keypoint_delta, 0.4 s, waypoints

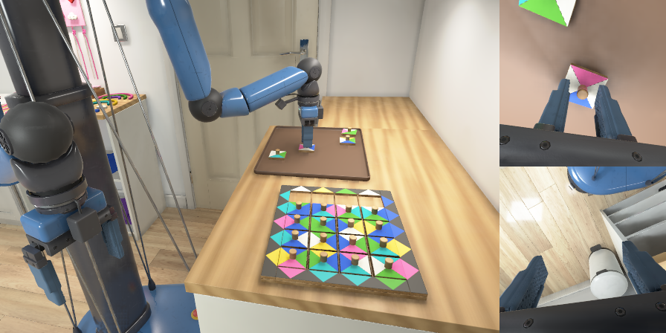R -266 346 373, 0 100 0, 49 0 87, 94. L 166 396 977, 0 100 1, 3 -1 100, 33. Base. Camera 430, -2 44 90, 100 5 0

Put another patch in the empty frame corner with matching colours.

R500500500 L500509500500500473502500527 B500500500
